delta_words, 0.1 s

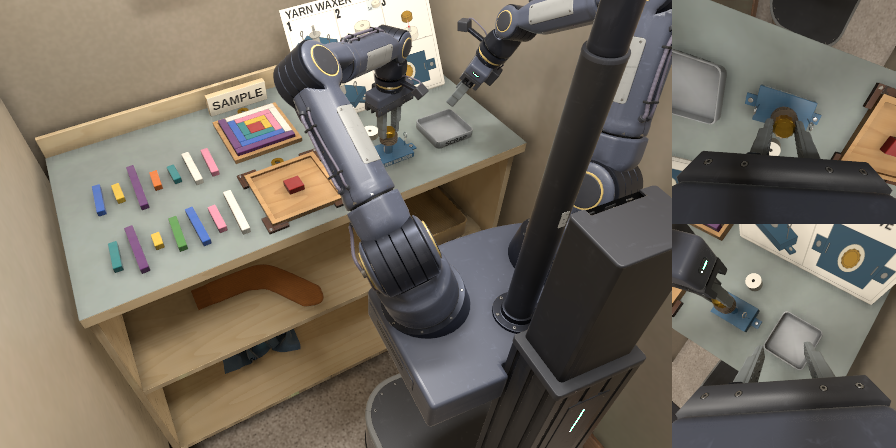R 254 752 1119, -42 88 22, 47 0 88, 56. L 87 810 1064, 0 100 0, -77 0 -64, 30. Camera 1742, -4 73 68, 100 5 0

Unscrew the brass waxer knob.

R right 0 L near 1 ccw 29 close 10
